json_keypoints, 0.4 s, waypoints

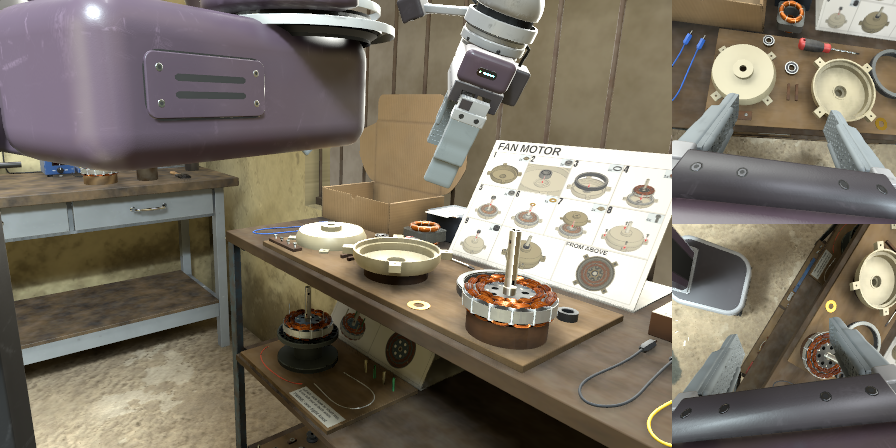R 303 -193 297, 13 42 -90, 86 40 31, 94. L 563 244 265, 62 -25 -74, -39 -92 0, 94. Base. Camera -223 -426 352, 79 57 -24, 59 -81 1
{"right": {"points": [288.0, -243.2, 404.6, 254.0, -215.8, 279.1, 352.4, -170.1, 314.2]}, "left": {"points": [488.6, 274.3, 354.5, 540.6, 191.2, 264.9, 584.6, 296.3, 265.4]}, "base": [0.0, 0.0, 0.000]}

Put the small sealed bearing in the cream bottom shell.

{"right": {"points": [291.7, -241.0, 404.1, 257.1, -213.9, 278.7, 355.6, -168.1, 313.3]}, "left": {"points": [492.2, 276.4, 352.4, 543.8, 193.0, 262.8, 587.8, 298.2, 262.8]}, "base": [76.4, 70.1, -0.116]}
